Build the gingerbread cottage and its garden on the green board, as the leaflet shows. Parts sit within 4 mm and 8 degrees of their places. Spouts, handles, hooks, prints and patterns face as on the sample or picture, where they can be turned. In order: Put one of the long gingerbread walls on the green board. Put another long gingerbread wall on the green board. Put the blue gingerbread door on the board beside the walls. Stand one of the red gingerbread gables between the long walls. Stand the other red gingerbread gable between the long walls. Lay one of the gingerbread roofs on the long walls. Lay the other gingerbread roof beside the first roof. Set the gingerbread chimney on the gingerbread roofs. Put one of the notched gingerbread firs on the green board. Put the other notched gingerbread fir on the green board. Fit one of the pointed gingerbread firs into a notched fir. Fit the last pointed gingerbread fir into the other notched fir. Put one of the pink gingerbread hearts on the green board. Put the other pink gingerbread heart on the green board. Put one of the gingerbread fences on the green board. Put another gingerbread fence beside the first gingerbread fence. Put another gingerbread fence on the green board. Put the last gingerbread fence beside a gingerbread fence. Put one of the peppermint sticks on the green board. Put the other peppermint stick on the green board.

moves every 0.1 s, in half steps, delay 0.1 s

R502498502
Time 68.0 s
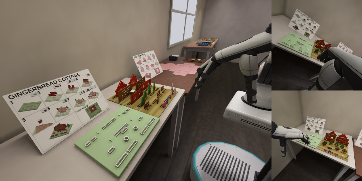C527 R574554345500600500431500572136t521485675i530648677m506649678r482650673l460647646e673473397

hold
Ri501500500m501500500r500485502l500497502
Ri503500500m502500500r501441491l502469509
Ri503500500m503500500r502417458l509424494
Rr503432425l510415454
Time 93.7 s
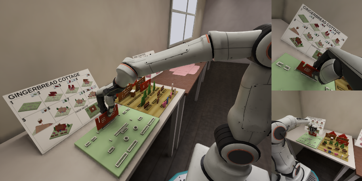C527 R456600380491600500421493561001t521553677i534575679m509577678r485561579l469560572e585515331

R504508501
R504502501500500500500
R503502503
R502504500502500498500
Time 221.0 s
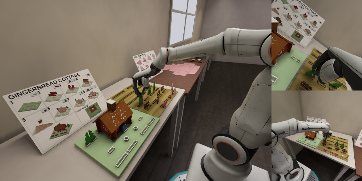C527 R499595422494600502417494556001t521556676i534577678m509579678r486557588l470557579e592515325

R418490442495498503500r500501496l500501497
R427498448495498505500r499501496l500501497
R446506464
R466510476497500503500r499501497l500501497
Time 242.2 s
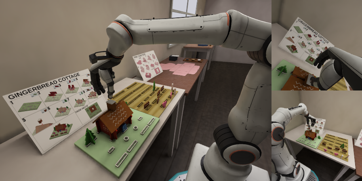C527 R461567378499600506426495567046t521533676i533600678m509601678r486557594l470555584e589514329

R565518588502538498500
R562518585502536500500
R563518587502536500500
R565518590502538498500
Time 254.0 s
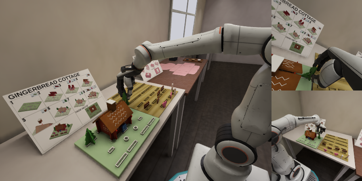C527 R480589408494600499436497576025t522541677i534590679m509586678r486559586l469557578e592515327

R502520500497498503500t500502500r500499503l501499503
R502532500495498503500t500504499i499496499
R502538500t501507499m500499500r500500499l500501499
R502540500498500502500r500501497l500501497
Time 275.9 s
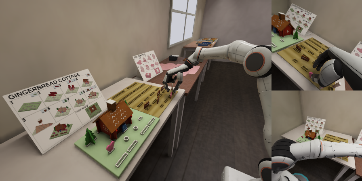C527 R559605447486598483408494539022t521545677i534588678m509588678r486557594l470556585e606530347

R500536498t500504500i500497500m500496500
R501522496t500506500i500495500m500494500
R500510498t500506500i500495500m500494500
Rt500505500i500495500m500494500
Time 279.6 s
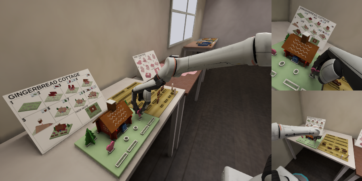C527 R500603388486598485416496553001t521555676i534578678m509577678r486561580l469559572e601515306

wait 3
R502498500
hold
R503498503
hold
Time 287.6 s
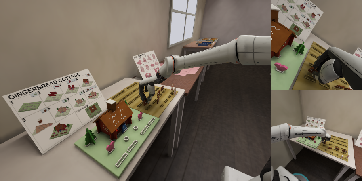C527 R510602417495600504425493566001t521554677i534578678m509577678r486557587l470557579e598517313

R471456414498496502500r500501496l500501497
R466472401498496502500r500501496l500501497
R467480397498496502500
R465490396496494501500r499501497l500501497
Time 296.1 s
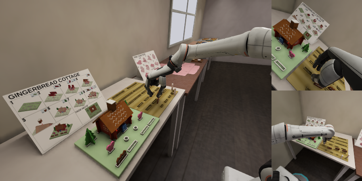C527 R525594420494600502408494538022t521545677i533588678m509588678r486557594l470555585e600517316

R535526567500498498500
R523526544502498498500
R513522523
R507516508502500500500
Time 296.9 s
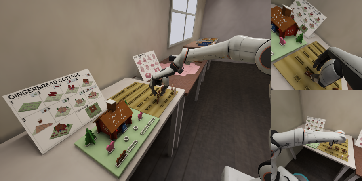C527 R533602436494600502407494536022t521545677i533588678m509588678r486557594l470555585e598522330

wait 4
R501498496
hold
R499498496
hold
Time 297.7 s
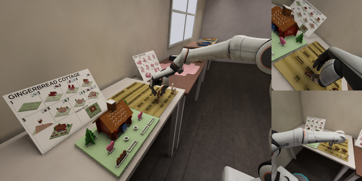C527 R533602435494600502407494536022t521545677i533588678m509588678r486557594l470555585e598521330

R500498498
hold
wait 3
R502518498
R504536499
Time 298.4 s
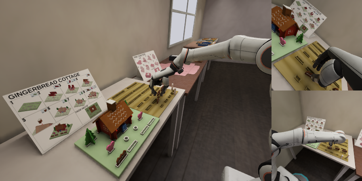C527 R533603435494600502407494536022t521545677i533588678m509588678r486557594l470555585e598521330

R502542498
R500534498t500504500i500497500m500496500
R500524498502498500500t500506500i500495500m500494500
R500510498t500506500i500495500m500494500
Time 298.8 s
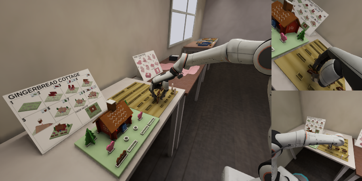C527 R533611435494600502407494536020t521545677i533587678m509587678r486557594l470555585e598522331

R502502498t500506500i500495500m500494500
Rt500505500i500495500m500494500
Rt500505500i500494500m500494500
Rt500506500i500494500m500494500
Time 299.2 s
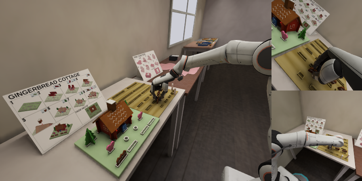C527 R534612436494600503407494535004t521553677i533580678m509578679r486557594l470555585e598522332

Rt500503498i500499499m500498498
R500500498t501508497i499498498m500497497r500500498l500501498
R500498498t501512496i499497498m500496497r500500496l501500496
R500482498i499495499r500500496l501501496
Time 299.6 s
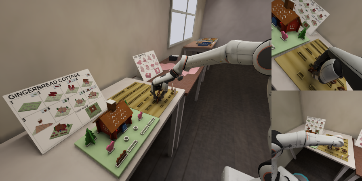C527 R534612435494600503407494535003t521554677i534579678m509577678r486557593l470556584e598522332

R499466494r500500496l501501496
R488462471500502500500i499495498m499495497r500500496l501501496
R473466445498504500500r500501496
R462476422498504500500r500501496l500501497
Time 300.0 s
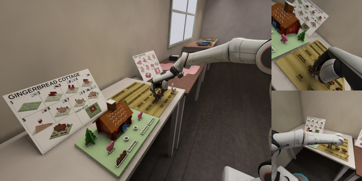C527 R532606431494600502407494536002t521555677i534578678m509577678r486557587l471557578e599520326

R459484407498504502500r499501496l500500497
R456488401498506502500r499501496l500501497
R456490402498506502500
R455492404498504502500r500502498l500501498
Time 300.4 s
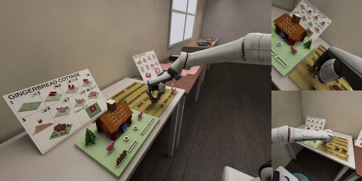C527 R522603412493600501409493540002t521555677i534579678m508577678r486558582l470558574e602516310

R456494402498504502500
R457494405498506500500m500495498r500502498l500501498
R455494404498506502500
R455494404498504502500
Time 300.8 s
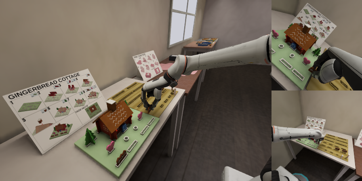C527 R514602393493600501410494544002t521555677i534579678m509577678r486560580l469559573e606515300

R456496402496504501500
R455496404496506501500
R457496405
R457498405498504502500
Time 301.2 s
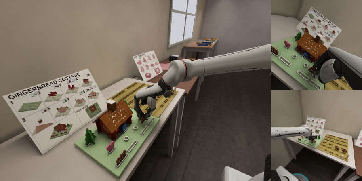C527 R502602369493600500413494548002t521555677i534579678m509577678r486561579l469559572e614515291

R457500407496506501500
R457502413495506503500
R463504423
R473506443498502502500
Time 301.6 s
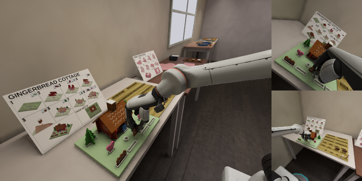C527 R493602350492600499415494551002t521555677i534579678m509577678r486561579l469559572e618515292

R482508461498502502500
R492508480
R498506491
hold
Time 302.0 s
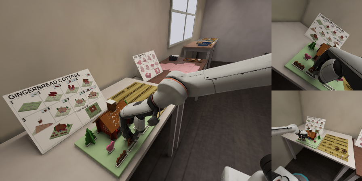C527 R490604342491600498415493552002t521555677i534579678m509577678r486561579l469559572e618515293

hold
R502500502
hold
R502500500
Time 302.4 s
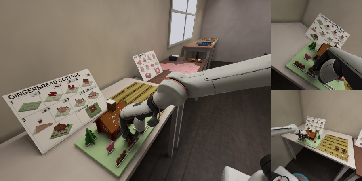C527 R490604342491600498415494552002t521555677i534579678m509577678r486561579l469559572e618515293

hold
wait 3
R502500502
hold
hold
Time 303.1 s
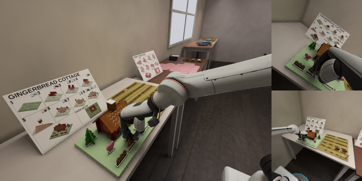C527 R490604342491600498415494552002t521555677i534579678m509577678r486561579l469559572e618515293

R502498500
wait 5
R500506498498500500500
R500514498
R502518498498500500500
R502514500498500502500
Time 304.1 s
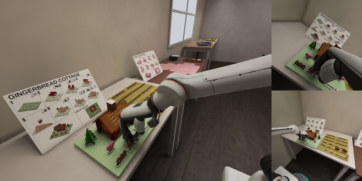C527 R490606342492600497415494552002t521555677i534579678m509577678r486561579l469559572e617515293

R502510500
R502508500
R502506502502500500500
R503504503502500498500
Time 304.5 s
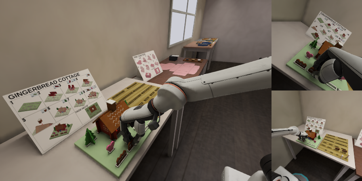C527 R490609342491600496415494552002t521555677i534579678m509577678r486561579l469559572e617515293

R502504498507500495500
R499506496510500494500
R497506497507500495500
R498502498505500497500
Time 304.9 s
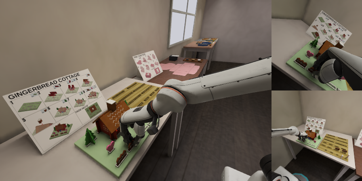C527 R490610342494600501415494552002t521555677i534579678m509577678r486561579l469559572e616515294

R500500498
hold
hold
Rt501505498i500498499m500497499
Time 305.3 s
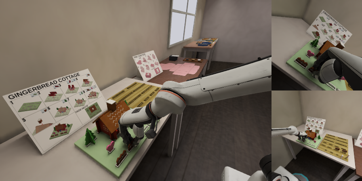C527 R490610342495600503415494552002t521555677i534579678m509577678r486561579l469559572e616515294

R502498500t499500500i500499500m500499500
Rt500499500i500501500m500501500
Rt500499500i500502500m500502500
Rt500498500i500503500m500503500
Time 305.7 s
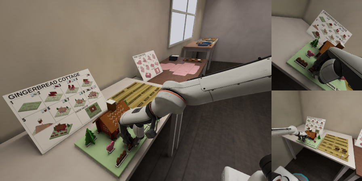C527 R490610342495600503415494552004t521553677i534579678m509578679r486561579l469559572e616515294

Rt500497500i500503500m500503500
Rt500493500i500506500m500507500r500500504l501498504
Rt500495500i500504500r500498505l500498505
Rr500497510l501498508
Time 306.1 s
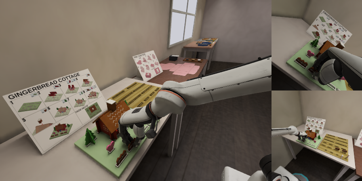C527 R490610342495600503415494552015t521548677i534585678m509584678r486560582l469558574e616515294

Rl501498506
R500496500r499500505l500500504
R500480500r500500503l500500502
R503460505r500500503l500500503
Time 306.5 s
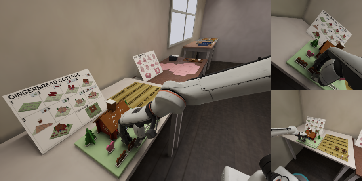C527 R489609341495600503415494552018t521547677i534586678m509587679r486558590l469556581e616515294

R511444525l501500502
R522442550t500498499i500502500m500501499r500500502l501500502
R531456574500498500500l501499501
R540476590t500498500
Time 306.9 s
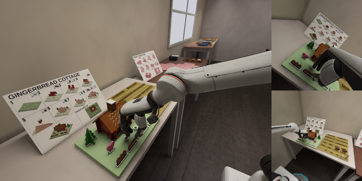C527 R493598349495600503415494552020t521546676i534587678m509587678r486558594l470556584e618515292

R542488599500498498500m500501500
R544494601
R543498603500498500500
R544500601
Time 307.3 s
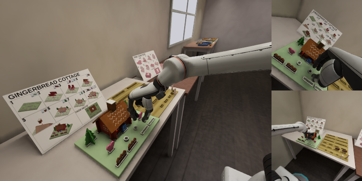C527 R501596370495600502414495550022t521544677i534588678m509588678r486557594l470555585e613515293

R544502601
R544504601
R544504601502498498500
R544502599
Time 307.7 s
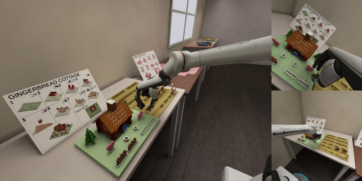C527 R510596393495600501413495550022t521545677i534588678m509588678r486557594l470555585e605515301

R544502601
R544504599502500500500
R542504599502498500500
R544502599
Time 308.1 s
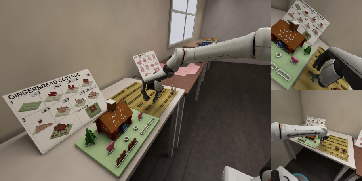C527 R520597415495600502413495548022t521545677i534588678m509588678r486557594l470555585e600517314

R544502599
R542504599502500500500
R542506599502498500500
R544508599
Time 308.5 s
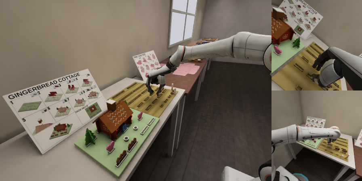C527 R529598437495600502412495547022t521545677i534588678m509588678r486557594l470555585e597522331

R541508593
R536510581504500501500
R526510561
R516510538
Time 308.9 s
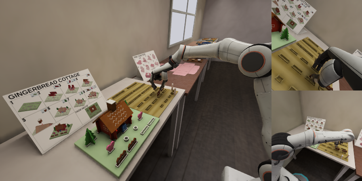C527 R537601457495600502411494546022t521545677i534588678m509588678r486557594l470555585e597530346

R508506518
R503504505
hold
R500500498
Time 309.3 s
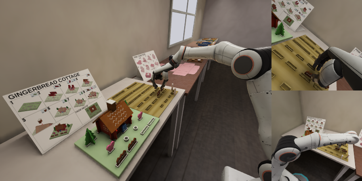C527 R539602461494600503412494546022t521545677i534588678m509588678r486557594l470555585e597532348

hold
hold
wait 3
R501496494
hold
